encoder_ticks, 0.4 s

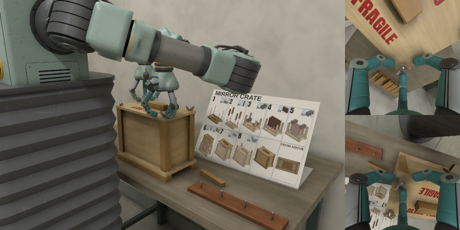R joints 68 35 -71 132 -149 134 146, 361 -135 1027, 0 0 -100, 23 97 0, 39, tips 0 -26 132, 26 15 132, -22 14 132. L joints 105 24 -119 101 -102 78 -139, 491 111 1028, 0 0 -100, -99 13 0, 38, tips 0 32 134, 21 -13 132, -21 -11 133. Torso joints 476. Base. Camera -227 -738 1261, 69 67 -26, 69 -72 -1
2826,2450,1238,3545,349,3574,3706,39,0,-26,132,26,15,132,-22,14,132,3240,2325,700,3198,885,2935,471,38,0,32,134,21,-13,132,-21,-11,133,476,0,0,2048

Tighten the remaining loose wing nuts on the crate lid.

2919,2473,1123,3550,469,3413,3186,37,0,-27,132,23,14,133,-23,13,133,3212,2339,742,3196,846,2981,1095,37,0,27,133,23,-14,132,-23,-12,133,476,0,0,2048
